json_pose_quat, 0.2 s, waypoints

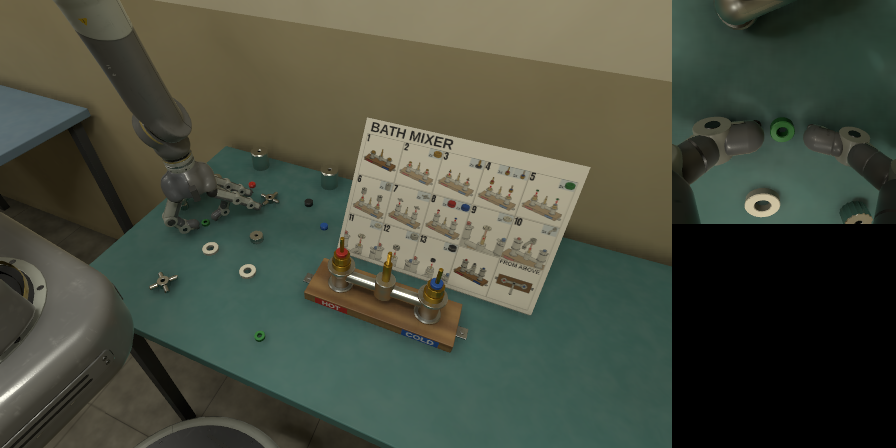R 501 232 6, 7 -4 -100, 87 -49 8, 30, tips 0 -28 158, 30 125 157, 0 25 160, -30 124 157. Camera 72 -367 661, 62 34 -70, 49 -87 1
{"arm": {"position": [0.501, 0.232, 0.006], "rotation": [0.034, 0.864, 0.501, 0.019], "gripper": 0.030, "thumb": [0.000, -0.028, 0.158], "index": [0.030, 0.125, 0.157], "middle": [0.000, 0.025, 0.160], "ring": [-0.030, 0.124, 0.157]}}

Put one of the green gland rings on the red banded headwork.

{"arm": {"gripper": 0.021, "thumb": [0.000, -0.024, 0.158], "middle": [0.000, 0.020, 0.160], "ring": [-0.030, 0.125, 0.157]}}
